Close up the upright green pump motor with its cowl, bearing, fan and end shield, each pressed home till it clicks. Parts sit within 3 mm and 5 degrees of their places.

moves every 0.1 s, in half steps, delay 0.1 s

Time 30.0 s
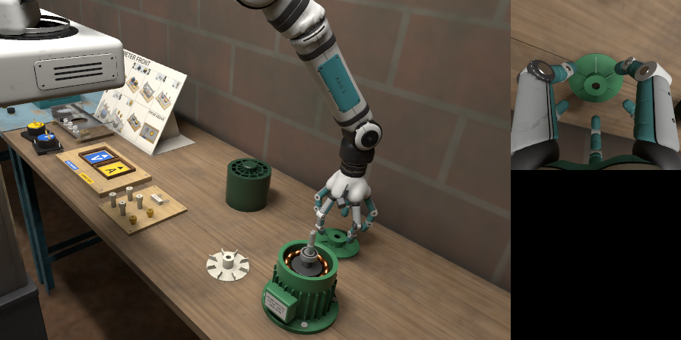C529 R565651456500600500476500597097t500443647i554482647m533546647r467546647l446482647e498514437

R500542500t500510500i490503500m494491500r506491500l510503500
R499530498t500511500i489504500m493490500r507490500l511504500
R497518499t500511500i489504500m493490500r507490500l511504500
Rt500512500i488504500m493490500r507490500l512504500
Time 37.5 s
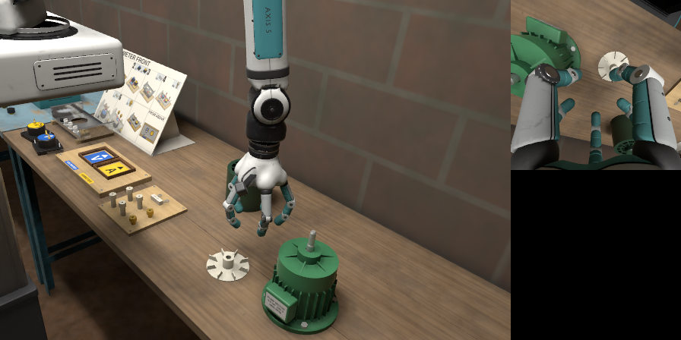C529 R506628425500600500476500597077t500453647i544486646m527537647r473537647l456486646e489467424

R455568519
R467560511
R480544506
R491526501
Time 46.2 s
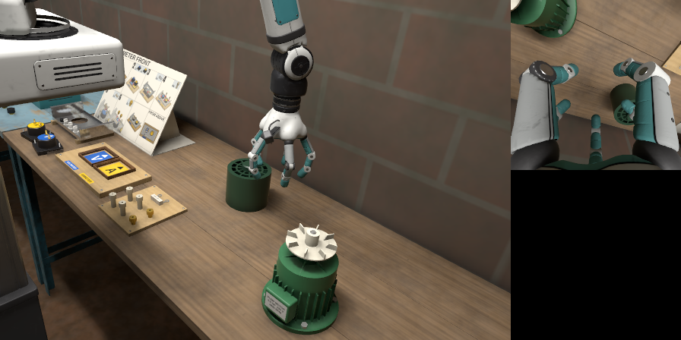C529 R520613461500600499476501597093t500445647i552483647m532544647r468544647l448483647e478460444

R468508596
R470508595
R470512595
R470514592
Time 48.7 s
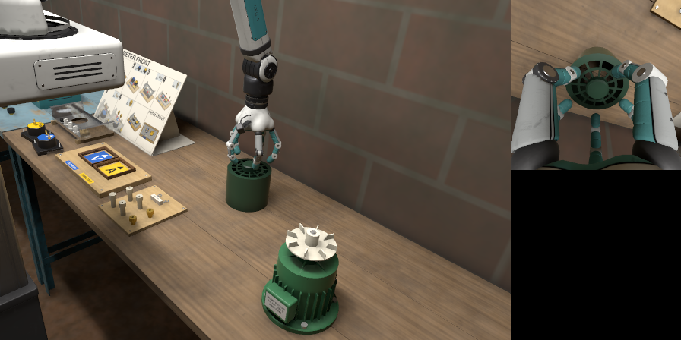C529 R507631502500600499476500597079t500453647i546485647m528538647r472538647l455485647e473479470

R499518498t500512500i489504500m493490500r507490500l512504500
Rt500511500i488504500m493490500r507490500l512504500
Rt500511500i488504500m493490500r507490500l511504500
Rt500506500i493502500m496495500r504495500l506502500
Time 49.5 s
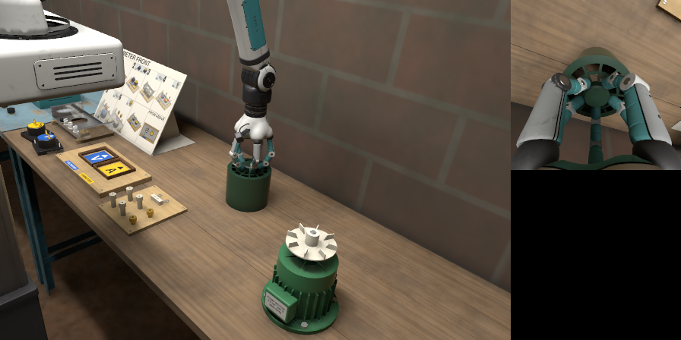C529 R507635502500600500476500597039t500473647i527491646m517523647r484522647l474492646e474481470

R501484497t500510495i486505493m490487492r509488493l514504493
R500468493t500511495i483506492m489485491r510486492l516506492
R506450475t500515492i478508488m486480487r514481488l521507488
R512436452t500518490i474509485m484477484r516478485l525509485
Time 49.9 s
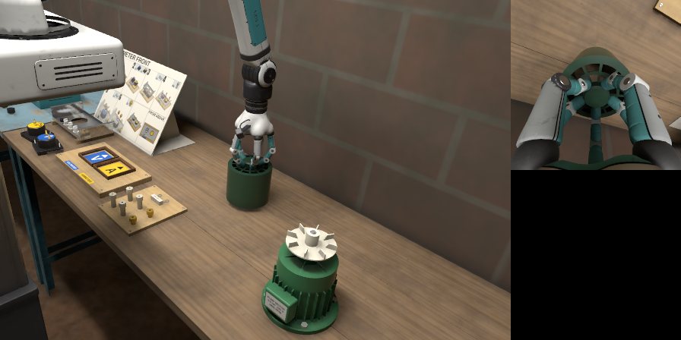C529 R507629500500600500476500597037t500474646i526491646m516522646r484522646l475492646e473475468

R521430432t500520489i472510483m482475482r517476483l527509483
R524432419t500520489i472510482m482475481r518475482l528510483
R526434413t500521489i471510482m481474481r518475481l528510482
R527438412
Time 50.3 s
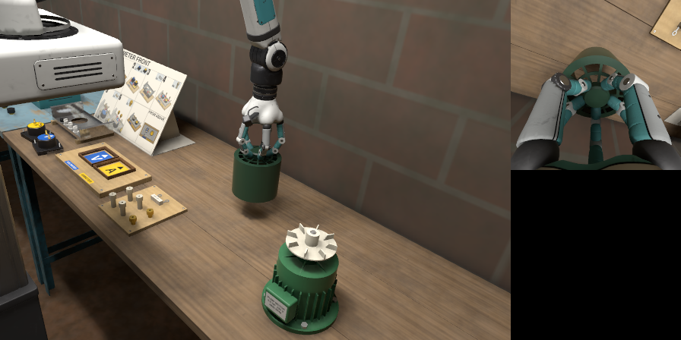C529 R513614483500600500476500597037t500475645i525491646m515522646r484521646l476492645e473461455

R526440410
R526442410
R526442410
R528442409
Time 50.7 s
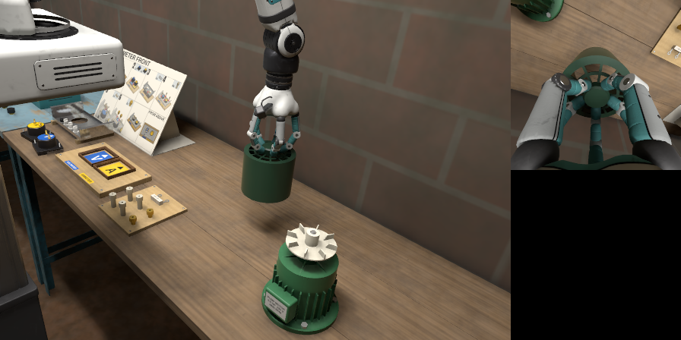C529 R519601464500600500476500597037t500475645i525491646m515522646r484521646l476492645e472451441

R527442408
R527444408t500520489m483474481
R527446408
R527450408
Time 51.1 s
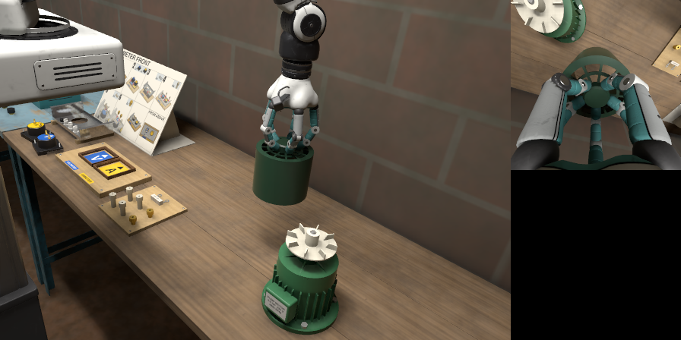C529 R525589443500600500476500597037t500475645i525491646m516522646r484521646l476492645e468443428

R528456405
R530464401i471511482m482473481r518474481l528511482
R531472398
R530480401
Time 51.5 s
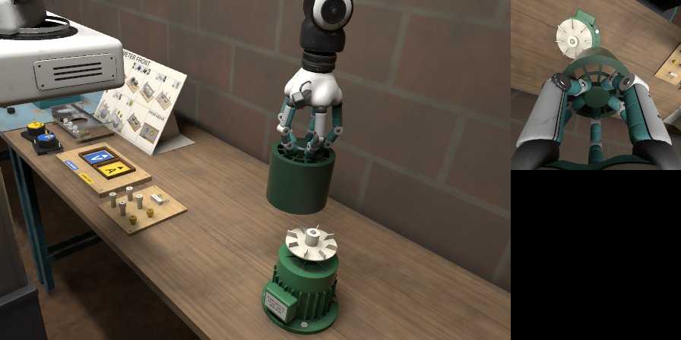C529 R531582424500600500476500597037t500475645i525491646m516522646r484521646l476492645e467441419

R526490410
R522498425
R512508452
R504512476
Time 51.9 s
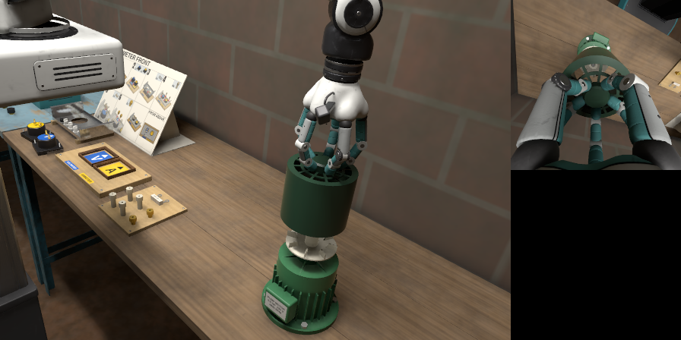C529 R538581405500600500476500597037t500475645i525491646m516522646r484521646l476492645e469443410

R497508492
R499500498
hold
hold
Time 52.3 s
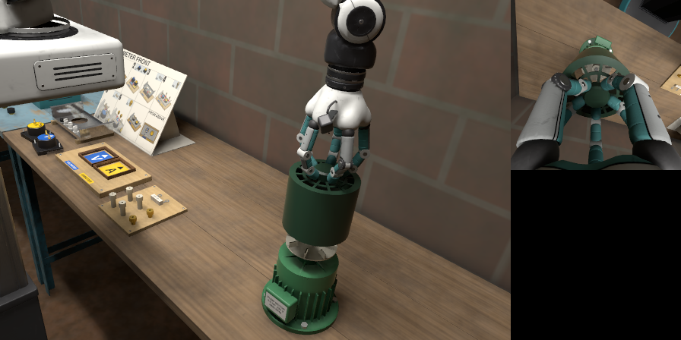C529 R538583404500600500476500597037t500475645i525491646m516522646r484521646l476492645e470444409

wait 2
R496496500
R495496503
hold
Ri472512481m483473480
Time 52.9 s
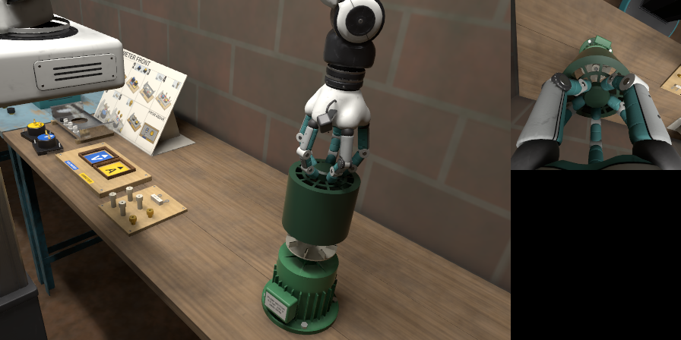C529 R538583405500600500476500597037t500475645i525491645m516522646r484521646l476492645e470444409

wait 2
R496512498
R495528496
R496546498t500521488i471512481m482472480r518474480l528512481
R497556499
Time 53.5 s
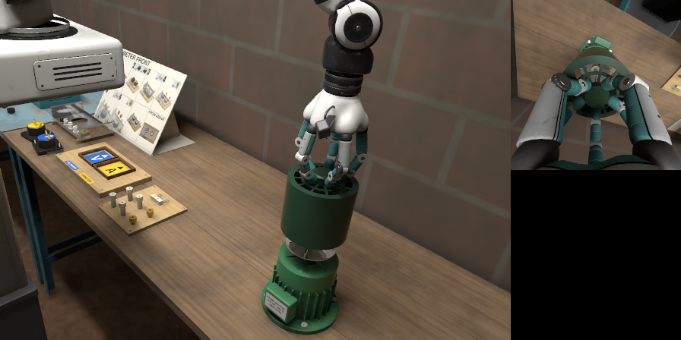C529 R537588404500600500476500597037t500475645i525492645m516522646r484521646l476492645e474447409

R497558499
R497552499
R496542500m482472479r519473480l529512481
R496532500t500522488m482471479
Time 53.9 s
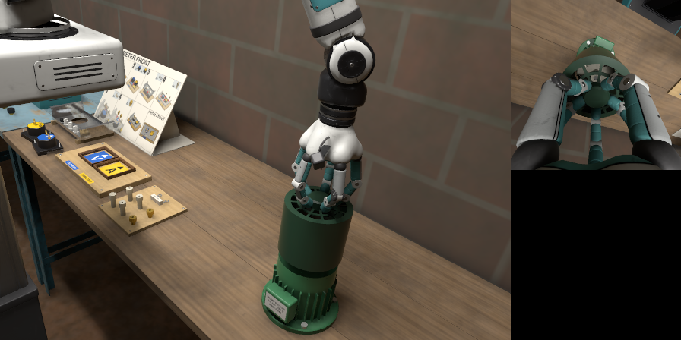C529 R537601404499600500476500597037t500475645i525492645m516522646r484521646l476492645e481454408

R497528499
R497530499
R497530499
R497528499
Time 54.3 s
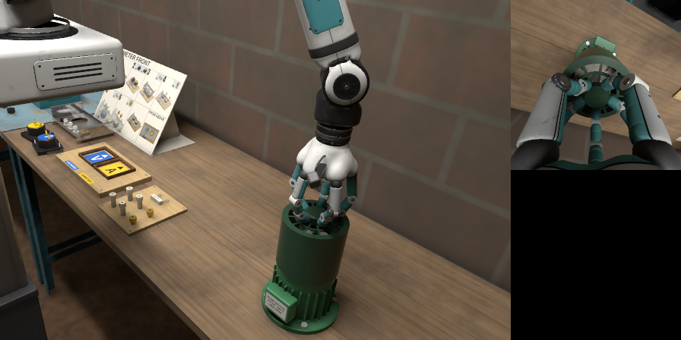C529 R537608404500600500476500597036t500475645i525492645m516522646r485521646l476492645e484459408

R497524499
R497518499
R494514499t500521488i471513481m482472480r518473480l528512482
R494520499
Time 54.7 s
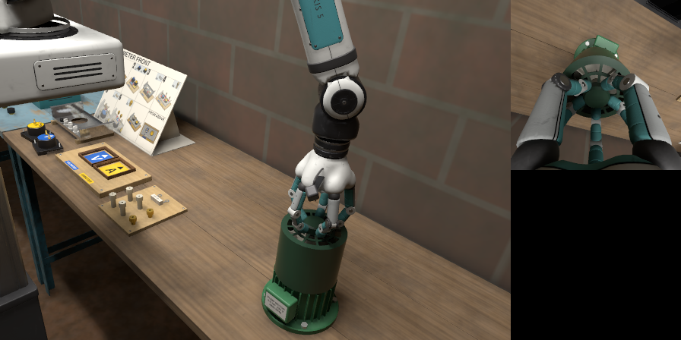C529 R538612404500600500476500597036t500475645i525492645m516522646r485522646l476492645e486462408

R494524499i470510481m481473480r519474480l530509481
R494524499t500522487i469510479m480472478r520472478l531510479
R494514499t500523486i467511478m479471476r521471477l533510477
R494504499t500524485i466511477m479470475r521470476l534511476
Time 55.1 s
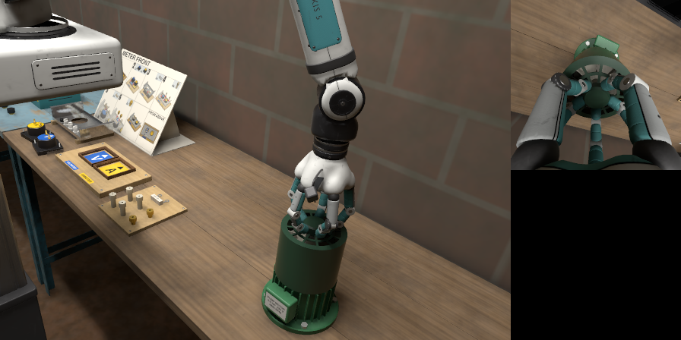C529 R538612404500600500476500597036t500475645i525491645m515522645r485521645l476492645e486462408

R494498499t500525485i465512476m478469475r522470475
R494492499i465512475m478469474l535512475
hold
R494492499
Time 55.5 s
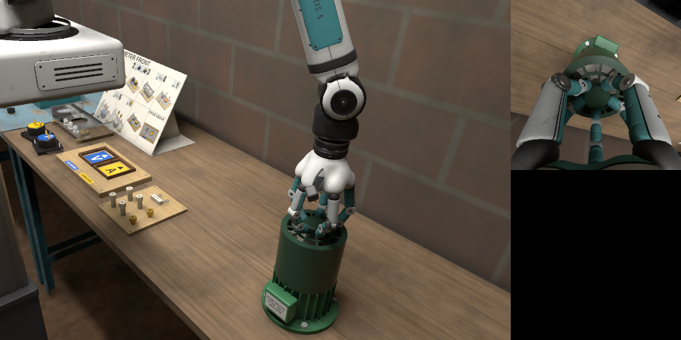C529 R538612404500600500476500597036t500475645i525491645m515522646r485521645l476492645e486461408

hold
Ri466512476m478469475l534511475
Rt500519489i473509483m483476483r517476483l527509483
R494496499t500507497i490503496m494491496r506491496l510503496
R494500499t500499500i500500501m500500501r500500501l500500501
Ri501500500m500501500r500501500l499500500
R496498498m500500499
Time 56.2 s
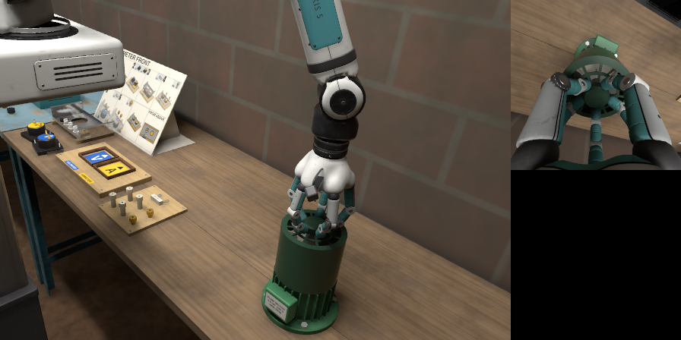C529 R537612404500600500476500597040t500473646i526491646m516524647r483523647l473491647e486461408

R497490499t500500499i501500499m500500499r500500499l500500499
R496476500t500497499i502499499m502501499r499501499l499499499
R496456500t500492500i507498500m505505499r496505499l493498499
R494438499t500488501i511497501m507508500r494509500l489496500
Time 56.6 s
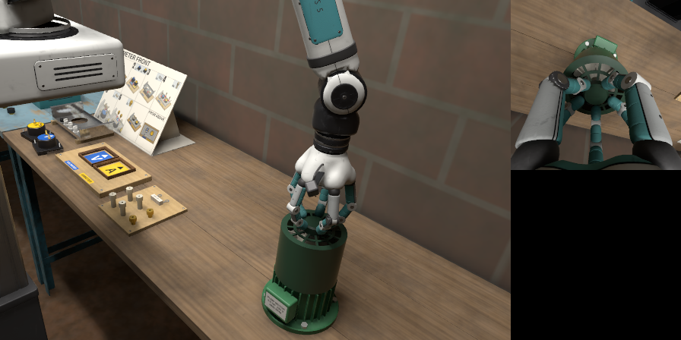C529 R537607404500600500476500597045t500470645i529490645m518525646r482525646l472491645e483458408

R486424500t500487502i513496502m508510501r493510501l487496501
R481418500t500491501m506508501r494508501
R479428501l494498501
R481444500t500498500
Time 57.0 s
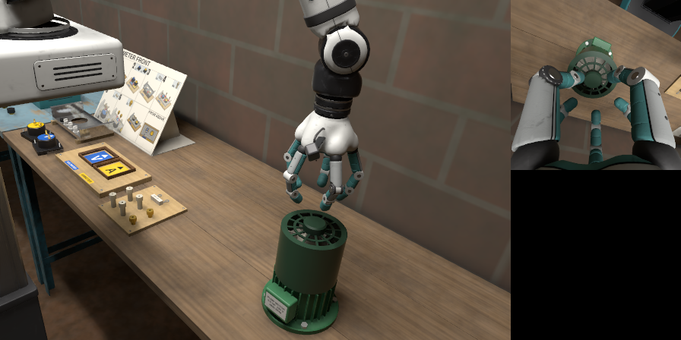C529 R534591404500600500476500597069t500457646i541487647m525535646r475535647l460487646e473446409

R488462500t500499500
R493476500
R496488500
R497494499
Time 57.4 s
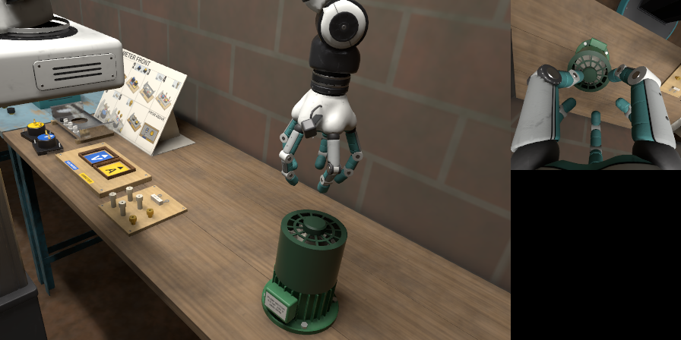C529 R533585404500600500476500597071t500456646i541486647m526535646r474535647l458486647e469443409

hold
hold
hold
hold
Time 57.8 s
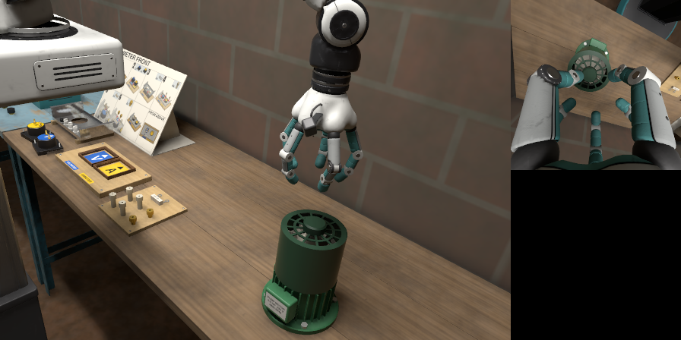C529 R532585404500600500476500597071t500456646i541486647m526535646r474535647l458486647e469443409

hold
hold
hold
hold
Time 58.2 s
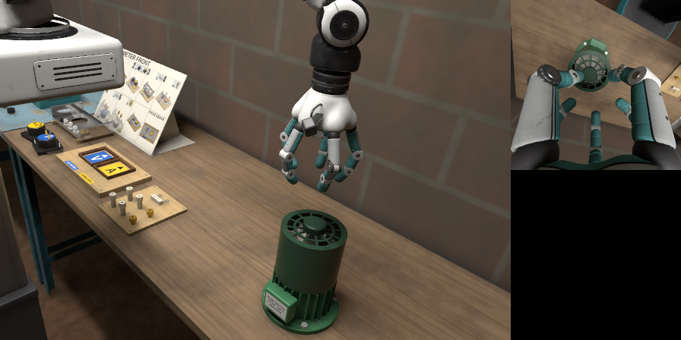C529 R533585404500600500476500597071t500456646i541486647m526535646r474535647l458486647e469443409

done
